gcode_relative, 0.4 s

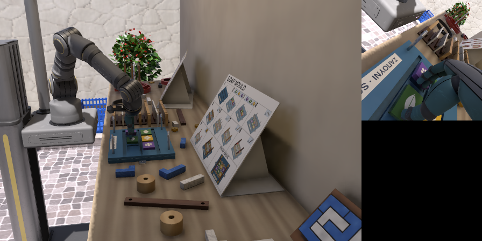R 326 -245 49, 0 -1 -100, 3 100 -1, 49, tips 13 4 105, 17 64 105, 4 65 104. Base. Camera 306 -1426 490, 17 93 -32, 98 -18 0

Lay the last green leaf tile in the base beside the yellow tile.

G91 G1 X2.2 Y-1.1 Z2.6 A0.0 B0.0 C0.0 S80.6
M100 (index) 1.0 6.3 -3.8
M100 (middle) -0.5 7.1 -3.1
